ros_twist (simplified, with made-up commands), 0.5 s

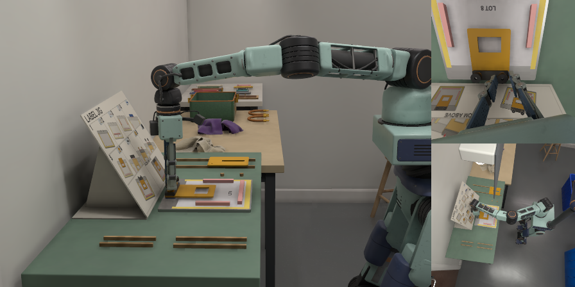R 669 90 57, 1 0 -100, -27 96 0, 32. Base. Camera 425 1607 514, 8 -97 -23, -100 -7 -2

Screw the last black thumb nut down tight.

twist: {linear: {x: 0.002, y: 0.000, z: 0.000}, angular: {x: -0.01, y: 0.00, z: 2.05}}
gripper: {position: 0.034}
cmd_vel: {linear: {x: 0.000, y: 0.000}, angular: {z: 0.000}}
